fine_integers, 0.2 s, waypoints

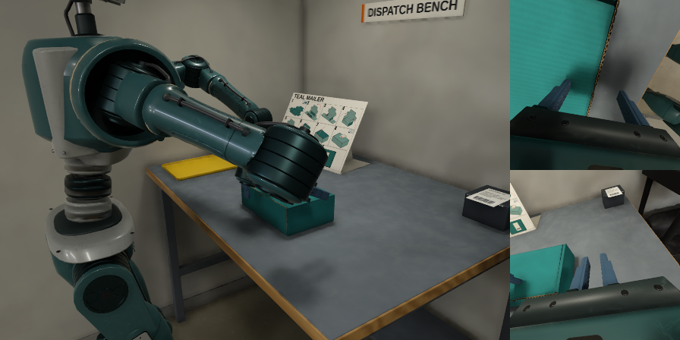R 452 -236 162, 88 2 -48, 2 -100 1, 20. L 432 2 95, 1 0 -100, -100 -1 -1, 85. Base. Camera -91 -888 519, 47 82 -33, 86 -50 -3
45235,-23576,16218,-26941,-391,-16056,2021,43166,152,9457,-22331,22066,-140,8543,0,0,0

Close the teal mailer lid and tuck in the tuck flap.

45299,-23607,16139,-26944,-392,-16047,2021,43200,128,13352,-22352,22124,-68,8528,36,5,1
